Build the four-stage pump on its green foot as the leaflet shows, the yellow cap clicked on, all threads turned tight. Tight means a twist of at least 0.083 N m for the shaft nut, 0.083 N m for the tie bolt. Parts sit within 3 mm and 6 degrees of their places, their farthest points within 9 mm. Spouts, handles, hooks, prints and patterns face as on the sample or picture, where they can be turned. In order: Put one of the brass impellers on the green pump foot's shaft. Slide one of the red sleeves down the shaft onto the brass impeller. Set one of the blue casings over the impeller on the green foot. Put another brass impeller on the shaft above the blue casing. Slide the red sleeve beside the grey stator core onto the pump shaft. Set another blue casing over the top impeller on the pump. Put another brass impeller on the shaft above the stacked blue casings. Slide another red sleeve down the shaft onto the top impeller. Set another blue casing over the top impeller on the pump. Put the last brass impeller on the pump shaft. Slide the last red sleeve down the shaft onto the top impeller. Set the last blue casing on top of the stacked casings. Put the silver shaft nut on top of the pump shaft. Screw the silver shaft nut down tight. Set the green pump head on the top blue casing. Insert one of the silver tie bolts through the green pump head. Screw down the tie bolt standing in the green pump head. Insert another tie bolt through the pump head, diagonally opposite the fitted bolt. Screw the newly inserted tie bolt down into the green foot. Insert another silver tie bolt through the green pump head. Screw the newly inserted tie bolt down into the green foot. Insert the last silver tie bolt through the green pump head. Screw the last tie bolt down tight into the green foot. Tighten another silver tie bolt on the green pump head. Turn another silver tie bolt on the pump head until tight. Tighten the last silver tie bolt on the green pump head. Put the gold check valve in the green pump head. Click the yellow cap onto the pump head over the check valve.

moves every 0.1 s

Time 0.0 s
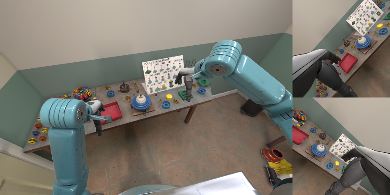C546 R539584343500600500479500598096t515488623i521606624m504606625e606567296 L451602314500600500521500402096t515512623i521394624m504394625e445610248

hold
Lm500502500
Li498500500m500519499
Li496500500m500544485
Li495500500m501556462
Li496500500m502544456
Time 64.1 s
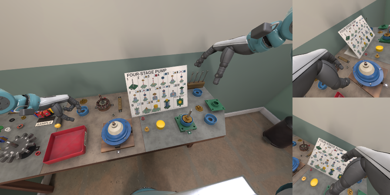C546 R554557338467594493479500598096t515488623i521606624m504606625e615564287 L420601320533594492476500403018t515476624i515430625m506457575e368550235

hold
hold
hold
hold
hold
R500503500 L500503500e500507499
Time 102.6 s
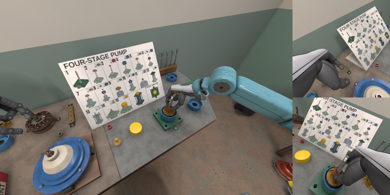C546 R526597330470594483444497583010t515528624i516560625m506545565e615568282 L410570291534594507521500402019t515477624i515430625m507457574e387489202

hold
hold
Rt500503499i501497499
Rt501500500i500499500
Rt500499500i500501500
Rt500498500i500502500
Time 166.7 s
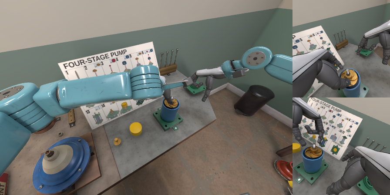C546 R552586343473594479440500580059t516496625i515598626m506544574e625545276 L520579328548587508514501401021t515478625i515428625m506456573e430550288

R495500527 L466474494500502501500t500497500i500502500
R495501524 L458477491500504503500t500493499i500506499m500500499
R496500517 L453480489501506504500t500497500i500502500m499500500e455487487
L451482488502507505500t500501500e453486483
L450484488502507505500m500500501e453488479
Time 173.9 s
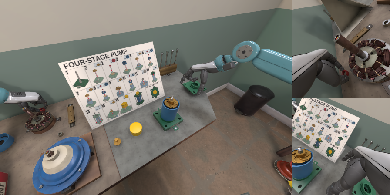C546 R551586352473594479440500580059t516496625i515598626m506544574e620546284 L365610336488598513427500432007t515468624i515437625m507456565e378557252

L513455503500501500500e493480496
L520453505m500499499
L524452506500501500500
L525453506500501500500
L526452507500502500500
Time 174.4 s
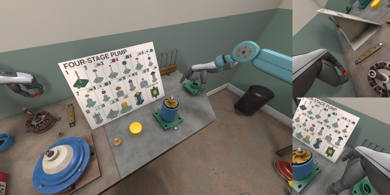C546 R551586352473594479440500580059t516496625i515598626m506544574e620546284 L375585339488598513426500433007t515468624i515437625m507455563e376547251

L526452507
L526452507
L525453506500501499500e507476513
L525453506500502499500
L526453506
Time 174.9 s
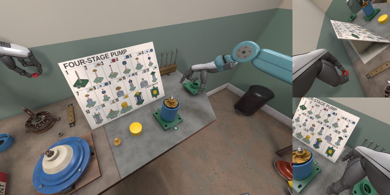C546 R551586352473594479440500580059t516496625i515598626m506544574e620546284 L388560342489598513424500435007t515468624i515437625m507455563e379536257

L529454506500502500500
L531456506
L536462504500501500500
L542468502500501500500
L548477500500502500500
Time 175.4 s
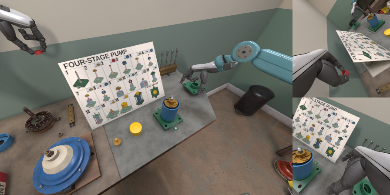C546 R551586352473594479440500580059t516496625i515598626m506544574e620546284 L406539345489598514423500436007t515468624i515437625m507455563e387526265

L552486498500502500500e510492508
L553497496500502500500e507496506
L552505494
L552512493500502499500
L551517493
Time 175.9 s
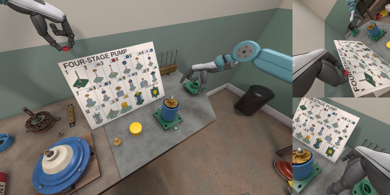C546 R551585351473594479440500580059t516496625i515598626m506544574e620546284 L433537343489598514421500439007t515468624i515437625m507455563e391525268

L551518493
L551519492500501500500
L550518492500502500500e513501510
L550518492e516501512
L551518492500502500500e519504514
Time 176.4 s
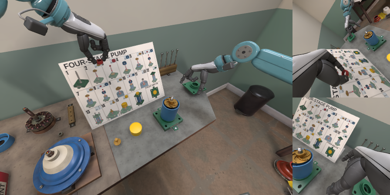C546 R551586352473594480440500580059t516496625i515598626m506544574e620547284 L460547340489598514420500441007t515468624i515437625m507455563e398527274

L551519492e522505515
L550517493500501499500e525501515
L550517491500501499500
L550518492500502500500
L551518493
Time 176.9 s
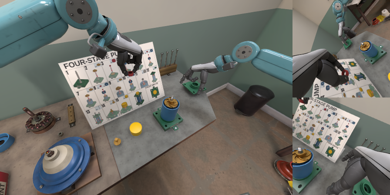C546 R551586352473594479440500580059t516496625i515598626m506544574e620547284 L487557336489598514418499443007t515468624i515437625m507455563e411529282

L551518492500501499500
L550518492500501499500
L548517493
L545516493501502500500e535502507
L540515493e531498504
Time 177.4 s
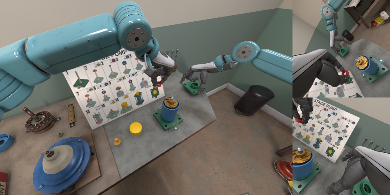C546 R551586352473594479440500580059t516496625i515598626m506544574e620546284 L513566332490598514417499445007t515468624i515437625m507455563e430531288

L534513494e528492502
L527514496e521489500
L519515497500501499500e515493500
L510514499e508498500
L503512499
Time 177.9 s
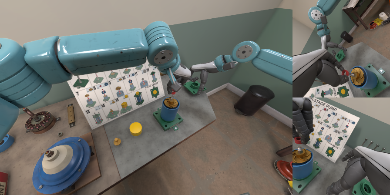C546 R551586352473594479440500580059t516496625i515598626m506544574e620546284 L525573330490598515416500446007t515468624i515437625m507455563e440528289

L500508500500500500500
L500503500
hold
hold
L500501498
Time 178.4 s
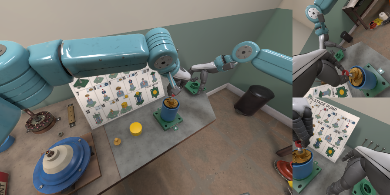C546 R551586352473594479440500580059t516496625i515598626m506544574e620547284 L526575330490598515416500446007t515468624i515437625m507455563e440529289

L500502498
L499504498501500499500
L499505499
L500508500500500500500
L500509500
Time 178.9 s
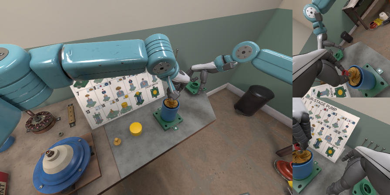C546 R551586352473594479440500580059t516496625i515598626m506544574e620547284 L526578329491598515416501446007t515468624i515437625m507455563e439530289

L500510500
L500509500
L500508500
L500506500
hold
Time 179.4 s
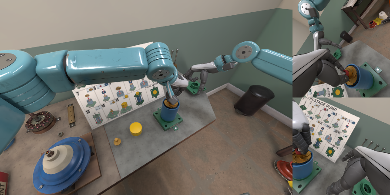C546 R551586352473594479440500580059t516496625i515598626m506544574e620547284 L525582329491598515416501446007t515468624i515437625m507455563e439533289

L500501500
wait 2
Lt501493498i501506498
Lt499500500i500501500
Lt500501500i500499500
Lt500502500i500499500
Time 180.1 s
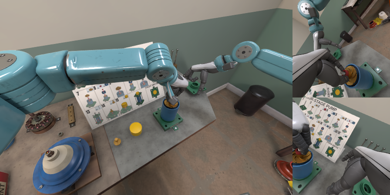C546 R551586352473594479440500580059t516496625i515598626m506544574e620547284 L526583329491598515416501446009t514470625i515436625m507455563e439533289

Lt500502500i500498500
Lt500503500i500497500
Lt501507500i500493500m500501504
Li500495500m500502507
Lt501504500i500497500m500502508
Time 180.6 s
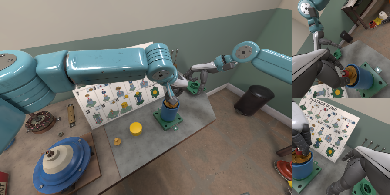C546 R551586352473594479440500580059t516496625i515598626m506544574e620547284 L526582329491598515416501446018t515476625i515430625m507456566e439533289

Lm499500506
L500495500m499499505
L500486500m500500502
L493478500500499500500t500505500i500495500m500500502
L481475498499497499500t500511500i500490500
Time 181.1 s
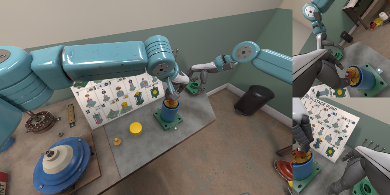C546 R551586352473594479440500580059t516496625i515598626m506544574e620547284 L525577329491598515416501445020t515478625i515428625m506457573e438530289

L467479497498496498500t500516500i500485500e467486495
L455487496498494498500t500518500i500483500
L447494495497493498500t500519500i500482500
L445496494497493498500t500516500i500485500
L445497494497493498500
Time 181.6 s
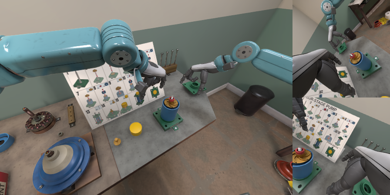C546 R551586352473594479440500580059t516496625i515598626m506544574e620546284 L502571326494599511423502437058t515503625i515403626m506457574e416527284

L445497494497493498500e453501479
L445497494496493497500e454501475
L445496494496493497500
L445496495497492498500
L445497495497492498500
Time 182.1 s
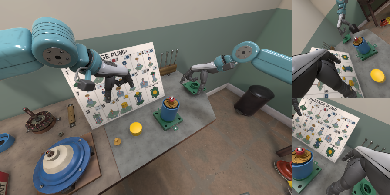C546 R551586352473594479440500580059t516496625i515598626m506544574e620547284 L473569323498600505432502427064t515507624i515399625m506457574e392529270

L446497494497493498500
L445496494497493498500
L445496494497493498500e472501463
L445498494497493498500
L446498494497493497500
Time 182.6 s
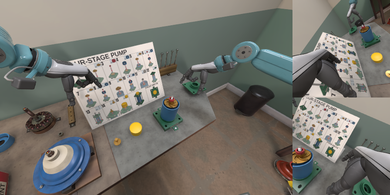C546 R551586352473594479440500580059t516496625i515598626m506544574e620547284 L444567319502600500442502419064t515507624i515400625m506457574e376532251

L446499493497494497500
L445501492497494498500
L445502491497494498500
L445503491498494497500
L446504491498494497500
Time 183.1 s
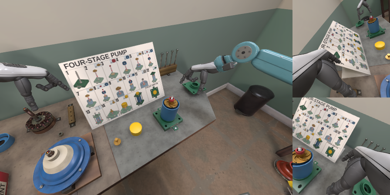C546 R551586352473594479440500580059t516496625i515598626m506544574e620547284 L415568314508600496452501413064t515507624i515400625m506457574e368536233

L446505490498494497500
L446506489498495497500
L446506489498495497500
L446507489498495497500
L446508488498495497500
